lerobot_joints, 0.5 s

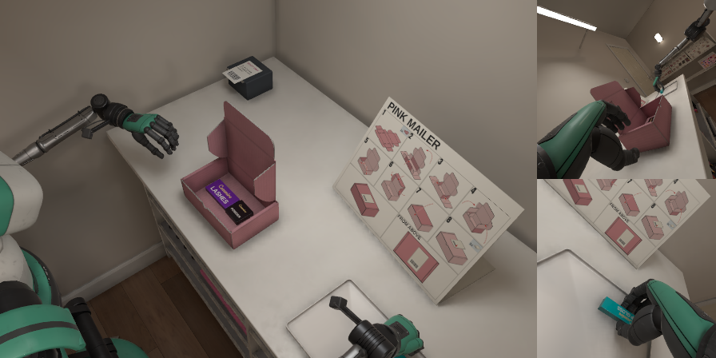R joints 77 61 -68 65 78 -49 1, 654 -461 822, 0 -1 -100, 100 3 0, 22, tips 15 29 124, 21 65 125, 4 67 125, -13 66 122, -27 68 109. L joints 20 51 2 92 126 -68 -73, 523 276 907, 29 -63 -72, -31 65 -69, 41, tips 15 -19 125, 21 -75 126, 4 -75 125, -12 -76 122, -28 -78 109. Torso joints 191. Base. Camera 227 -647 1820, 38 55 -75, 81 -59 -2
{"right_j1.pos": 77.2, "right_j2.pos": 60.6, "right_j3.pos": -68.1, "right_j4.pos": 64.8, "right_j5.pos": 78.0, "right_j6.pos": -49.0, "right_j7.pos": 1.2, "right_grip.pos": 23, "right_thumb_x.pos": 15.2, "right_thumb_y.pos": 28.9, "right_thumb_z.pos": 124.0, "right_index_x.pos": 21.0, "right_index_y.pos": 64.6, "right_index_z.pos": 125.3, "right_middle_x.pos": 4.0, "right_middle_y.pos": 66.6, "right_middle_z.pos": 125.0, "right_ring_x.pos": -12.5, "right_ring_y.pos": 66.1, "right_ring_z.pos": 121.8, "right_little_x.pos": -27.4, "right_little_y.pos": 68.3, "right_little_z.pos": 109.1, "left_j1.pos": 19.9, "left_j2.pos": 50.9, "left_j3.pos": 2.3, "left_j4.pos": 91.6, "left_j5.pos": 125.9, "left_j6.pos": -67.9, "left_j7.pos": -73.1, "left_grip.pos": 43, "left_thumb_x.pos": 15.3, "left_thumb_y.pos": -18.8, "left_thumb_z.pos": 124.7, "left_index_x.pos": 21.2, "left_index_y.pos": -75.0, "left_index_z.pos": 125.5, "left_middle_x.pos": 3.6, "left_middle_y.pos": -75.4, "left_middle_z.pos": 125.3, "left_ring_x.pos": -12.3, "left_ring_y.pos": -75.7, "left_ring_z.pos": 121.7, "left_little_x.pos": -27.5, "left_little_y.pos": -78.1, "left_little_z.pos": 109.1, "t1.pos": 191.0, "forward.pos": 0.0, "left.pos": 0.0, "turn_left.pos": 0.0}

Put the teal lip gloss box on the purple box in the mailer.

{"right_j1.pos": 77.1, "right_j2.pos": 60.6, "right_j3.pos": -68.1, "right_j4.pos": 64.8, "right_j5.pos": 78.0, "right_j6.pos": -49.0, "right_j7.pos": 1.2, "right_grip.pos": 3, "right_thumb_x.pos": 16.2, "right_thumb_y.pos": 41.5, "right_thumb_z.pos": 120.9, "right_index_x.pos": 20.2, "right_index_y.pos": 55.6, "right_index_z.pos": 123.0, "right_middle_x.pos": 4.0, "right_middle_y.pos": 61.9, "right_middle_z.pos": 123.7, "right_ring_x.pos": -12.5, "right_ring_y.pos": 61.3, "right_ring_z.pos": 121.4, "right_little_x.pos": -27.4, "right_little_y.pos": 61.2, "right_little_z.pos": 109.1, "left_j1.pos": 19.8, "left_j2.pos": 50.9, "left_j3.pos": 2.3, "left_j4.pos": 91.7, "left_j5.pos": 125.9, "left_j6.pos": -67.9, "left_j7.pos": -73.1, "left_grip.pos": 43, "left_thumb_x.pos": 15.4, "left_thumb_y.pos": -18.5, "left_thumb_z.pos": 124.7, "left_index_x.pos": 21.2, "left_index_y.pos": -74.8, "left_index_z.pos": 125.5, "left_middle_x.pos": 3.7, "left_middle_y.pos": -75.5, "left_middle_z.pos": 125.3, "left_ring_x.pos": -12.2, "left_ring_y.pos": -75.3, "left_ring_z.pos": 121.7, "left_little_x.pos": -27.6, "left_little_y.pos": -78.3, "left_little_z.pos": 109.1, "t1.pos": 191.0, "forward.pos": 0.1, "left.pos": -0.1, "turn_left.pos": 0.0}
